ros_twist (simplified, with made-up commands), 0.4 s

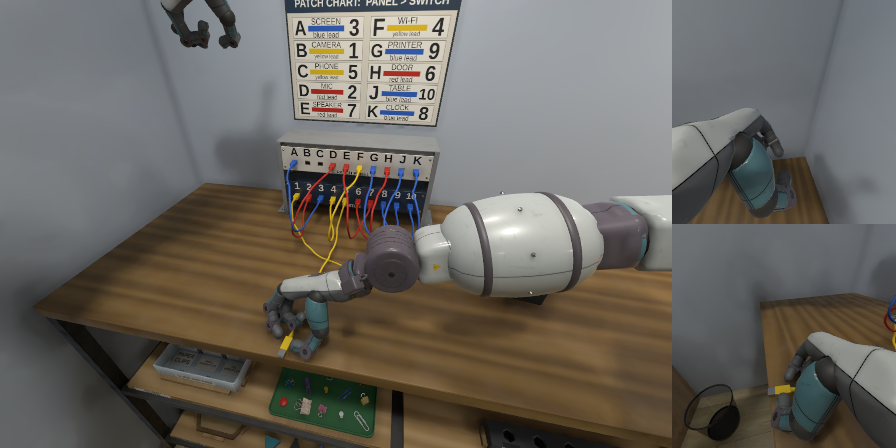R 560 58 -1, -40 38 -84, 69 72 0, 11, tips 25 36 133, 26 80 135, 9 55 92. L 978 191 443, 55 -11 -83, -18 -98 1, 14, tips 24 -34 133, 26 -82 135, 9 -54 92. Base. Head -5 34. Camera 263 -8 456, 83 -7 -56, -9 -100 0

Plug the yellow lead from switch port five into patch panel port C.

right_twist: {linear: {x: 0.000, y: 0.000, z: 0.000}, angular: {x: 0.00, y: 0.00, z: 0.00}}
right_gripper: {position: 0.004}
right_thumb: {thumb_x: 0.000, thumb_y: 0.000, thumb_z: 0.000}
right_index: {index_x: 0.003, index_y: -0.014, index_z: 0.000}
right_middle: {middle_x: 0.000, middle_y: 0.000, middle_z: 0.000}
left_twist: {linear: {x: 0.000, y: 0.000, z: 0.000}, angular: {x: 0.00, y: 0.00, z: 0.00}}
left_gripper: {position: 0.014}
left_thumb: {thumb_x: 0.000, thumb_y: 0.000, thumb_z: 0.000}
left_index: {index_x: 0.000, index_y: 0.000, index_z: 0.000}
left_middle: {middle_x: 0.000, middle_y: 0.000, middle_z: 0.000}
cmd_vel: {linear: {x: 0.000, y: 0.000}, angular: {z: 0.000}}
head: {pan: 0.00, tilt: 0.00}
